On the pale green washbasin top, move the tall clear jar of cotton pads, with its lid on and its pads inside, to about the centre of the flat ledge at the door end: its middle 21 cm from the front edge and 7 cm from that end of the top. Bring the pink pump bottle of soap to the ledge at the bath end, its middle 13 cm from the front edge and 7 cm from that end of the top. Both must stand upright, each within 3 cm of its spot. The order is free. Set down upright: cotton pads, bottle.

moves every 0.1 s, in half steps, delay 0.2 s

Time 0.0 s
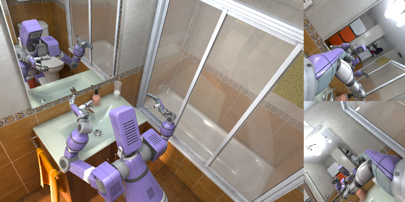C541 R543754531400493494497464593096t515488623i521606624m504606625r487607622e587839488 L430734491518495598598500481096t515512623i521394624m504394625r487393622e425806418

hold
R496502504499500498500t500501500i500499500r500496500 L496502493498500501500
R490504512498502496500t500512503i500494502m500496500 L490504485496498500500
R481506525496504496500t500502501i500498501m500497500r500498500 L478508471493494499500
R471512539494508492500t500501500i500499500m500497500 L467512452488492499500
R459516552491510487500t500497499 L454518436484490499500
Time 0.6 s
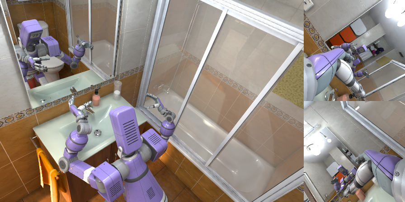C541 R541755534400495495497466594093t515495625i521602625m504604625r488603622e587838488 L427735487517497599599499483096t515512623i521394624m504394625r487393622e423806416

R450518561489512483500 L446522424479488499500e468492440
R446520570487514482500r500499500 L443524419478488500500e468490431
R445520573486516480500 L442522417478488500500e472490431
R444522575485518479500i500504499 L440524416478488500500e476490421
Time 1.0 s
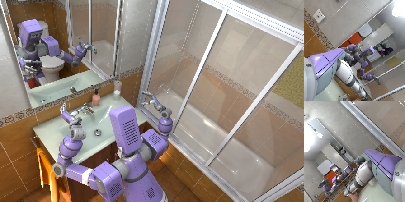C541 R530759547400506503501473596094t515492624i521598626m504603625r488603622e591832493 L416740472509511599600497492096t515512623i521394624m504394625r487393622e417804404

R444522575485520479500 L440524416478488500500e474482395
R444522575484520477500 L439524414478486500500e476472373
R445520573484520477500 L439524414477486498500e486474379
R447520572484520477500 L440524416477486498500e499476384
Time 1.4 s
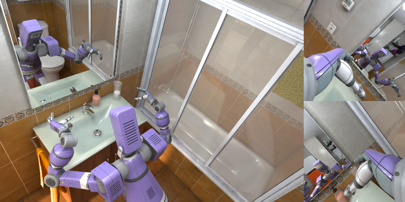C541 R518765563404523513510483598096t515492624i521602625m504603625r488603622e594820502 L404745454499527596600496502096t515512623i521394624m504394625r487393622e412801382

R450518570484518477500e497410547 L442522420479488499500e508482400
R455518565484518477500e485414546 L443524419479488499500
R459518565484520477500e464432545 L442524420478486500500
R463516564486520478500 L442524420478486500500
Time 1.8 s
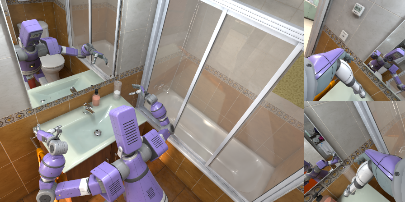C541 R508770578411541521520492598096t515492624i521602625m504603625r488603622e593802512 L391751436491541591599496512096t515512623i521394624m504394625r487393622e413797361

R462516562486520478500 L442524420478488500500
R460514554486518478500 L443522423479488499500
R464512543488514481500 L451520433481488498500
R475508531491510487500 L463516449486490498500
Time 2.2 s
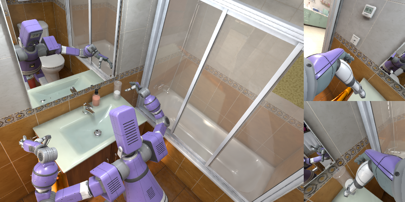C541 R500774591423558528533498595096t515492624i521602625m504603625r488603622e577796521 L378756418483555582598499521096t515512623i521394624m504394625r487393622e417796349

R484506522493508490500 L476510465491494500500
R490502512 L486506480494496501500
R494500505499502498500
hold
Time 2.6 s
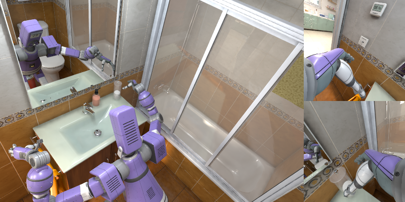C541 R496775596429565529538500593096t515492624i521602625m504603625r488603622e567794524 L372759410480561576597500526096t515512623i521394624m504394625r487393622e419796345

hold
hold
R493508504 L500500500
R482516509
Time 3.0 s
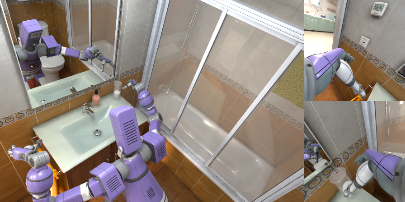C541 R496775596430565529538500593096t515492624i521602625m504603625r488603622e567794524 L372759410479562576596500526096t515512623i521394624m504394625r487393622e419796345

R468530516 L500500500
R455540523t500502500i500499500m500498500r500498500
R449546523t500505501i501500500m500499500
R449546523t500511502i500497501m500497500r500496500
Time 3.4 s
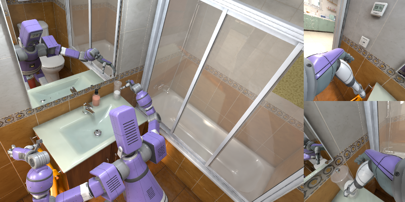C541 R490781599430565529538500593095t515492624i521602626m504602625r488602622e562796524 L372759410479562576596500526096t515512623i521394624m504394625r487393622e419796345

R456540520t500502500i500496500m500496500
R467530514t500505501i499496501m500498500r500496500
R476522510t500498499i500501499m500498500r500498500
R481516507t500500499i500498499m500497500r500498500
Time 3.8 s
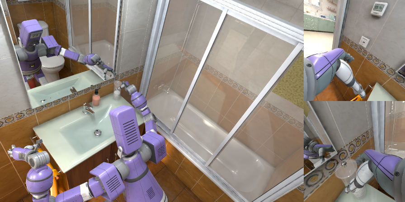C541 R481790604430565529538500593084t515499625i521598626m504598625r488598622e554798524 L372759410479562576596500526096t515512623i521394624m504394625r487393622e419796345

R488510504i500498499
Rt500501500i500501500m500499500
Rt500499500i500499500m500499500
Rt500504500i500496500m500497500r500497500
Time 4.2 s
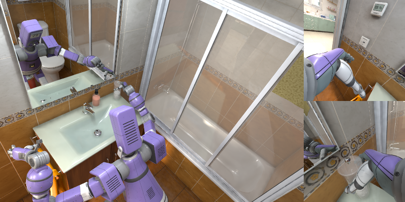C541 R478792605430565529538500593083t515499624i521598626m504596625r488596622e552799523 L372759410479562576596500526096t515512623i521394624m504394625r487393622e419796345

Rt500509500i500490500m500492500r500492500
Rt500512500i500489500m500488500r500488500
Rt500511500i500489500m500488500r500488500
Rt500501500i500501500m500501500r500497500
Rt500509500i500500501m500500499
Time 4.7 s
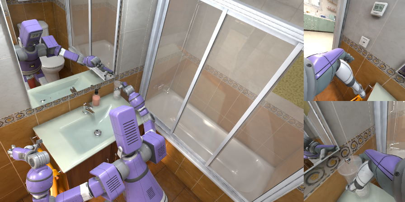C541 R478792604430565529538500593065t515507624i521586626m504588625r488586622e552799523 L372759410479562576596500526096t515512623i521394624m504394625r487393622e419796345

Rt501519499i500495500m500497499r500501500
Rt501521498i500490499m500494499r500497500
Rt500518498i500490499m500492499r500496500
R502490499t500521497i500487499m500489499
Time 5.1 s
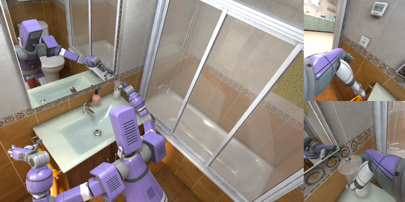C541 R478792604430565529538500593063t516510624i521586626m504589625r488585622e552799523 L372759410479562576596500526096t515512623i521394624m504394625r487393622e419796345

R504476498r500496500
R509460495e505478506
R514454493
R517460494
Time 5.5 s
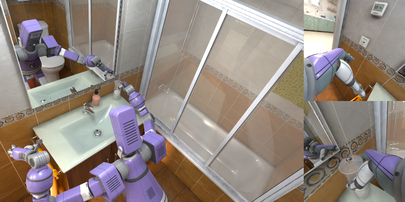C541 R479789604429565529538500593062t516509624i521585625m504588625r487584622e552796524 L372759410479562576596500526096t515512623i521394624m504394625r487393622e419796345

R515472495
hold
R504496498
hold
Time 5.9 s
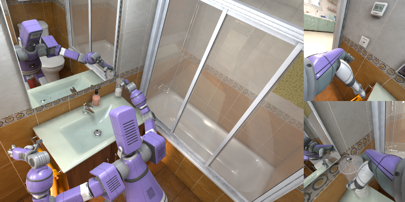C541 R482782603429565529538500593062t516509624i521585625m504588625r487584622e553794525 L372759410479562576596500526096t515512623i521394624m504394625r487393622e419796345

hold
R497500490500498500500
R494500474500494500500
R492498453500488500500t499522497r501496499
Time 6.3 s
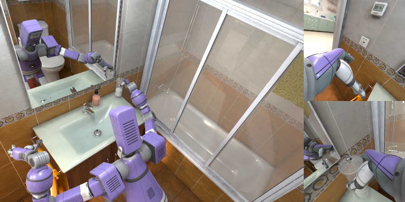C541 R482782602429565528537500593062t516509624i521585625m504588625r487584622e554794525 L372759410479562576596500526096t515512623i521394624m504394625r487393622e419796345

R489498434500482500500
R484500414500478500500
R480498403500474500500e535516494
R477500397500472500500e533512494
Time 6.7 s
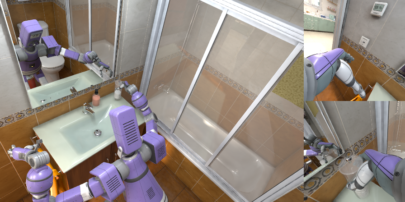C541 R479781589427565521527500596062t515509624i521585625m504588625r488584621e559798524 L372759410479562576596500526096t515512623i521394624m504394625r487393622e419796345

R478500395500470500500
R479500396498470501500
R479498396498472501500
R478498395497472499500
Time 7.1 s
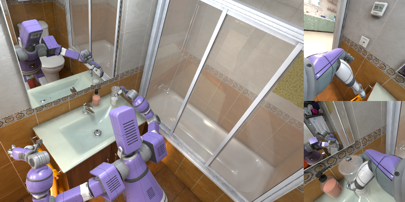C541 R475782566424564506507499600062t515509624i521585625m504588625r488584621e565801522 L372759410479562576596500526096t515512623i521394624m504394625r487393622e419796345

R476498395499470498500
R476498395500470500500e499504498
R476498395500470500500e497504499
R475500396498472501500
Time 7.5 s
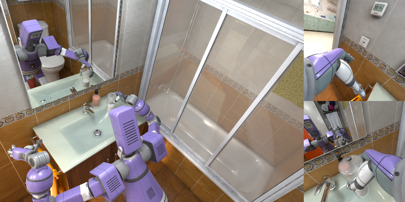C541 R470781543424565490486499599062t515509624i521585625m504588625r488584621e565803522 L372759410479562576596500526096t515512623i521394624m504394625r487393622e419796345

R470500396498474501500
R466500401499474498500
R459498402499474498500
R454498404500476500500
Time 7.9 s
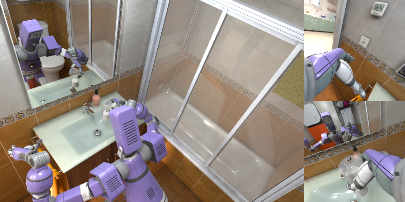C541 R464782521428565475467500595062t515509624i521585625m504588625r488584621e560804522 L372759410479562576596500526096t515512623i521394624m504394625r487393622e419796345

R447500408500478500500
R441500411500482500500
R434498414498484501500
R429498422500484500500e419492487
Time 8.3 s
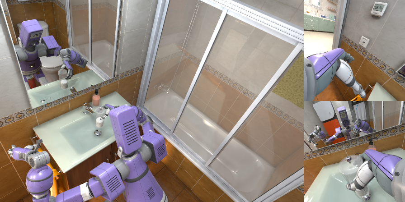C541 R453782500433565464453500588062t515509624i521585625m504588625r488584621e544805521 L372759410479562576596500526096t515512623i521394624m504394625r487393622e419796345

R424500424500486500500
R417500430500488500500
R416498435498492501500
R409498439499494503500
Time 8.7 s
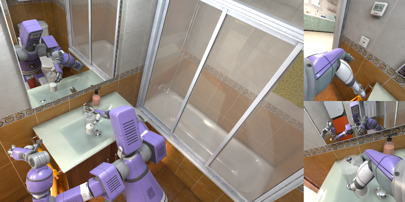C541 R438782484437565457444500583062t515509624i521584625m504588625r488584621e526803516 L372759410479562576596500526096t515512623i521394624m504394625r487393622e419796345

R407500444501494502500
R409500448e429480457
R406498447500496500500e429476453
R404500448498496501500t501522498i499489500r500496500e434476450
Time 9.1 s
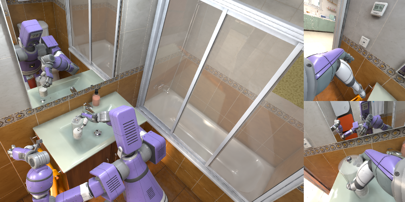C541 R418782471439565455440500580062t515509624i521584625m504588625r488584621e509800507 L372759410479562576596500526096t515512623i521394624m504394625r487393622e419796345

R407506449499496503500
R419518456501496502500e456486457
R438532466e475482477
R461536481e490484494
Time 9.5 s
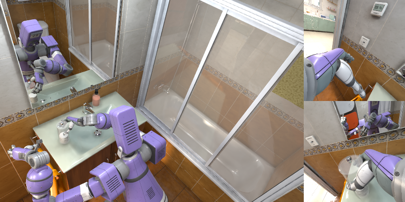C541 R399783459441565452437500578062t515509624i520584626m504587625r487583621e496795497 L372759410479562576596500526096t515512623i521394624m504394625r487393622e419796345

R481534494e503490505
R493530499498500501500e506500508
R498522501
R501512502
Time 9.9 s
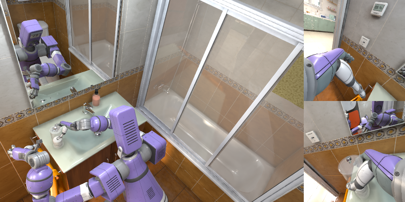C541 R393791456441565452437500578062t515509624i520584626m504587625r487583621e495793496 L372759410479562576596500526096t515512623i521394624m504394625r487393622e419796345

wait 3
R500502500
R500504500
hold
hold
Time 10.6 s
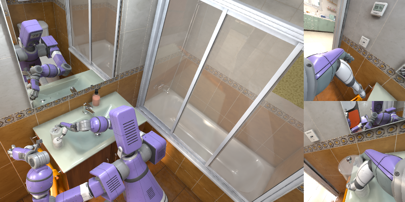C541 R393792456441565452437500578062t516509624i520584626m504587625r487583621e496794497 L372759410479562576596500526096t515512623i521394624m504394625r487393622e419796345

Rt499512500i500495500m500496500r500498500
R500502500t499500500i499500500m499500500r499500500
Rt500499500i500501500m500501500r500501500
Rt500499500i500502500m500502500r500502500
Rt500499500i500502500m500502500r501503500
Rt500498500i500503500m500503500r500503500
Rt499491500i500508500m500508500r500510500
Rt499487500i500511500m500512500r500514500
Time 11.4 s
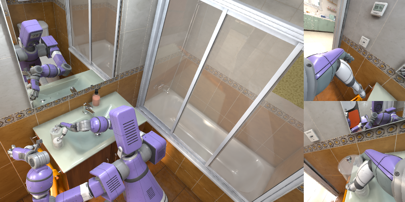C541 R393793456441565452437500578068t516506624i520587626m504590625r487586621e496794497 L372759410479562576596500526096t515512623i521394624m504394625r487393622e419796345

R503496501i500510500m500508500
R508490507r500506500
R517480516
R527468522
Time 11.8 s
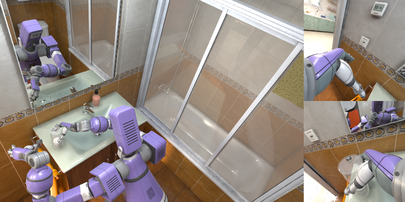C541 R394792457441565452437500578092t515493624i521600626m503601625r487600622e496794497 L372759410479562576596500526096t515512623i521394624m504394625r487393622e419796345

R535454529t500501500
R546442537
R556438548500502500500e536468540
R563444558500508500500e545470545
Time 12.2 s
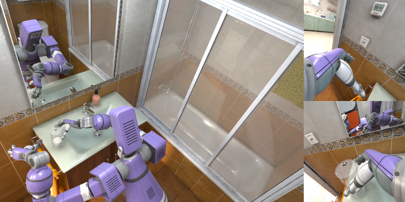C541 R400784462441565452437500578092t515493624i521600626m504601625r487601622e501791503 L372759410479562576596500526096t515512623i521394624m504394625r487393622e419796345

R569454570500516500500
R568474578500522500500
R564490582499528498500
R564500586501532497500
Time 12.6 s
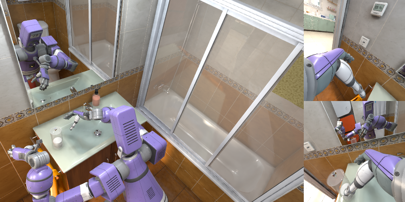C541 R414773476437564457444500583092t515494624i521600626m504601625r487601622e511787512 L372759410479562576596500526096t515512623i521394624m504394625r487393622e419796345

R565502588502532499500e559500533
R565502588500532500500e560498530
R564502586499532498500e557500525
R564504586499534498500e556500521
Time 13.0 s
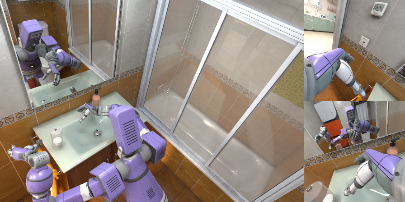C541 R427773495429565473464500593092t515494624i521600626m504601625r487601622e523787519 L372759410479562576596500526096t515512623i521394624m504394625r487393622e419796345

R561504586500534500500e557500520
R559506587502532499500
R558506587501532497500
R554510589499534498500
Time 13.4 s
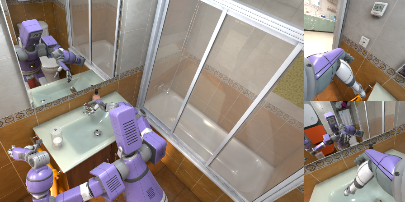C541 R440774514424564491488500599092t515494624i521600626m504601625r487601622e535787523 L372759410479562576596500526096t515512623i521394624m504394625r487393622e419796345

R551514593500536500500
R545520594500538500500e534502505
R534524595500538500500e524502503
R523532594502536499500e509506500
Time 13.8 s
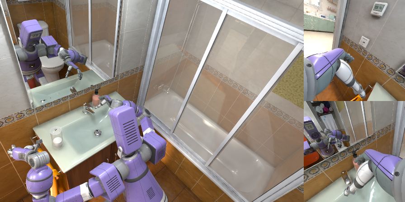C541 R452776534425565510513500599092t515494624i521600626m504601625r487601622e544789525 L372759410479562576596500526096t515512623i521394624m504394625r487393622e419796345

R510540587501534497500e496512497
R498542575500530500500e482512496
R488540560500524500500e478512496
R486530539502516499500e478508496
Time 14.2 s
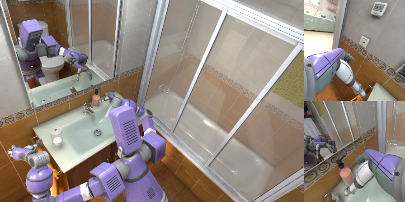C541 R456783555430566529538500592092t515494624i521600626m504601625r487601622e544791524 L372759410479562576596500526096t515512623i521394624m504394625r487393622e419796345

R490516521502510499500
R496508509
hold
hold
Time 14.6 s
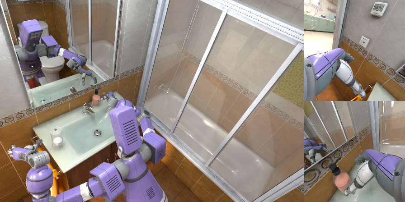C541 R454789562434566536548500588092t515494624i521600626m504601625r487601622e540792524 L372759410479562576596500526096t515512623i521394624m504394625r487393622e419796345

hold
R492506502500502500500
R483516506500504500500
R469530514500506500500
R459540521500508500500t500502500i500499499m500498500r500498500
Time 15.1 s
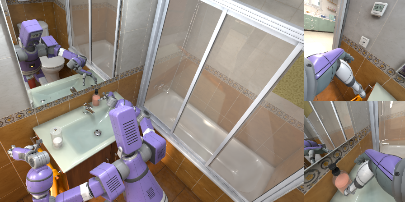C541 R453790563434566537549500587092t515494624i521600626m504601625r487601622e539792523 L372759410479562576596500526096t515512623i521394624m504394625r487393622e419796345

R452546524500506500500t500504501i500499500
R453546526501504502500t500510502i500496501m501497501r500496500
R463538523t500502500i500497500m500496500
R472530516t500503500i500498500m500499500r500496500e479500493
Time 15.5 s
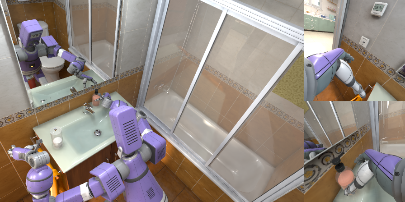C541 R444798567436566540553500585088t515496625i521599626m504599625r487599622e530795520 L372759410479562576596500526096t515512623i521394624m504394625r487393622e419796345

R479522513500500500500t500496499i501502499m500499500r500498500
R485514510t500501499i501498499m500497500r500498500
R492510506
Rt500502500i500499500m500499500
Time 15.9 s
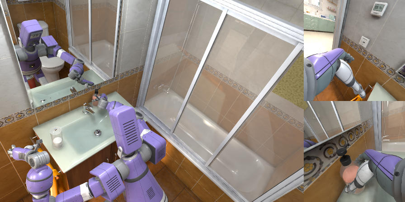C541 R438804571436565540553500585083t515499625i521597626m504597625r487595622e526795518 L372759410479562576596500526096t515512623i521394624m504394625r487393622e419796345

Rt500512501i499494501m500495500
Rt500502500i500496500m500497500r500497500
Rt500506500i500491500m500492500r500492500
R500500500t500495499i500490500m500489500r500488500
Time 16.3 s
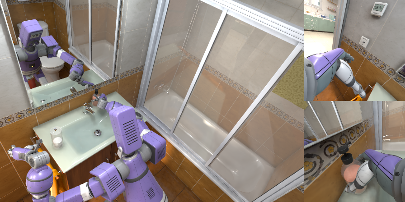C541 R437805571436565540553500585071t515506625i521591626m504592625r487594622e526796518 L372759410479562576596500526096t515512623i521394624m504394625r487393622e419796345

Rt500501500i500499500m500499500r500494500
Rt500510500i500498500m500499500r500497500
Rt501520499i500493499m500497499r500498500
Rt501523497i500489499m500494499
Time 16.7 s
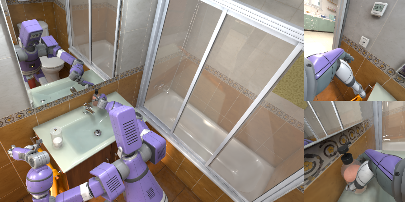C541 R437805572436565540553500585066t515505625i521585626m504586626r487584622e526796518 L372759410479562576596500526096t515512623i521394624m504394625r487393622e419796345

Rt501520498
R500498500t501522497i499487499m500491499r500497500
R503490496
R509482491
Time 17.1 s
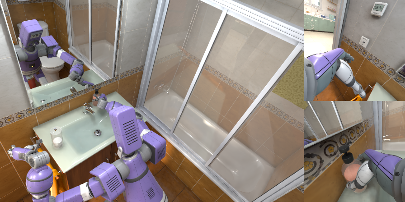C541 R437805571436565540553500585060t516510625i521584625m504586625r487583622e526796518 L372759410479562576596500526096t515512623i521394624m504394625r487393622e419796345

R522478478r501497500
R537480466
R541476461
R537468463
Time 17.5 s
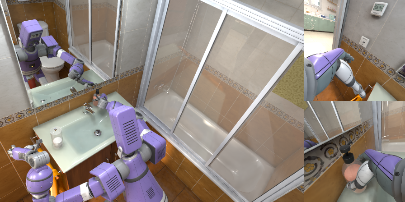C541 R440802568436565540553500585060t515510625i520584625m503585625r487582622e529796520 L372759410479562576596500526096t515512623i521394624m504394625r487393622e419796345

R527472473
R517480485
R507488492
hold
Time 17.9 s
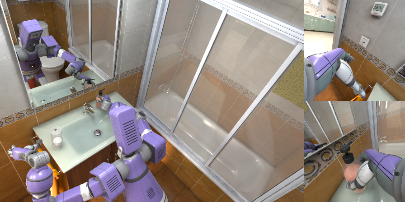C541 R447797562436565540553500585060t515510625i520584625m503585625r488582622e534796521 L372759410479562576596500526096t515512623i521394624m504394625r487393622e419796345

hold
hold
R508496498500496500500e513494504
R518496500500492500500e531496509
